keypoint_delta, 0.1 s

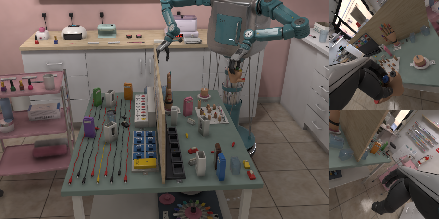R -16 769 2281, 1 100 0, -87 1 -50, 59, tips 15 10 124, 21 83 125, 4 84 125. L 420 719 1933, 0 100 0, 71 0 70, 25, tips 15 -25 124, 22 -64 125, 4 -64 125. Base. Camera 921, 0 45 89, 100 0 0

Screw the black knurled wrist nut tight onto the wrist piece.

R500500500t500500500i500500500 L500499500489501490510501511t502480495i499511496m500509497 B517464535
